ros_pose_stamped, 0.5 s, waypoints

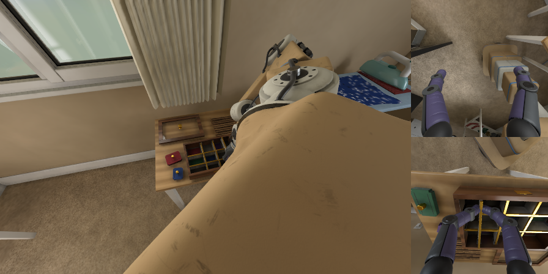R 110 -387 57, 6 -7 -100, 70 71 0, 0, tips 0 -5 146, 0 10 146. L 330 290 320, 0 0 -100, 0 -100 0, 126, tips 0 75 146, 0 -74 147. Base. Head -58 54. Camera 56 -63 655, 31 -50 -81, -85 -53 0
right_pose: {position: {x: 0.1099, y: -0.3874, z: 0.0573}, orientation: {x: 0.377, y: 0.925, z: -0.019, w: 0.041}}
right_gripper: {position: 0.0000}
right_thumb: {thumb_x: 0.0000, thumb_y: -0.0052, thumb_z: 0.1455}
right_index: {index_x: 0.0000, index_y: 0.0099, index_z: 0.1463}
left_pose: {position: {x: 0.3295, y: 0.2901, z: 0.3203}, orientation: {x: 1.000, y: 0.000, z: -0.001, w: 0.000}}
left_gripper: {position: 0.1261}
left_thumb: {thumb_x: 0.0000, thumb_y: 0.0746, thumb_z: 0.1460}
left_index: {index_x: 0.0000, index_y: -0.0740, index_z: 0.1466}
base: {forward: 0.0000, left: 0.0000, turn_left: 0.000}
head: {pan: -1.012, tilt: 0.937}

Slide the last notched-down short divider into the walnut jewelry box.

right_pose: {position: {x: 0.1091, y: -0.3873, z: 0.0443}, orientation: {x: 0.377, y: 0.925, z: -0.019, w: 0.042}}
right_thumb: {thumb_x: 0.0000, thumb_y: 0.0156, thumb_z: 0.1336}
right_index: {index_x: 0.0000, index_y: -0.0211, index_z: 0.1273}
left_pose: {position: {x: 0.3296, y: 0.2898, z: 0.3204}, orientation: {x: 1.000, y: 0.000, z: 0.000, w: 0.000}}
head: {pan: -1.011, tilt: 0.937}
